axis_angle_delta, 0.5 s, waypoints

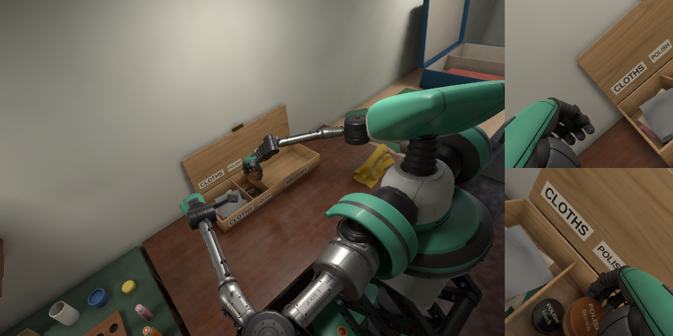R 625 104 915, 1 1 -100, 97 23 1, 51, tips 15 15 124, 21 81 125, 4 82 125, -12 75 122, -28 77 109. L 512 413 1028, 29 -5 -95, -94 16 -30, 49, tips 15 -14 124, 21 -79 125, 4 -79 125, -13 -79 121, -28 -82 109. Base. Camera -99 560 1692, 64 -40 -65, -63 -76 -15

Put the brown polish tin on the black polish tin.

right position: 0.4 2.8 -1.7; rotation: 0.11 -0.11 0.99 1.5; gripper: 3.7; thumb: 0.1 1.7 -0.3; index: -0.1 -1.0 -0.1; middle: 0.0 -0.6 -0.1; ring: 0.0 0.0 0.0; little: 0.0 0.0 0.0
left position: 0.0 0.0 0.0; thumb: 0.0 0.0 0.0; index: 0.0 0.0 0.0; middle: 0.0 0.0 0.0; ring: 0.0 0.0 0.0; little: 0.0 0.0 0.0
base: 0.0 0.0 0.0
